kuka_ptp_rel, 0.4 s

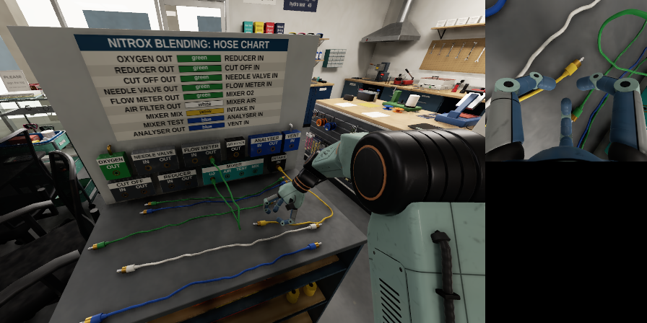R joints 23 20 97 39 66 -62, 471 -62 45, 10 51 -86, 93 25 26, 35, tips 0 -26 133, 22 13 132, -22 13 133. Torso joints 149. Base. Head -17 32. Camera 69 183 562, 81 -25 -53, -30 -95 0

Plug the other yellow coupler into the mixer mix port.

PTP_REL {A1 -2.78, A2 1.75, A3 2.19, A4 1.69, A5 -2.94, A6 -3.66}
GRIP(35.6)
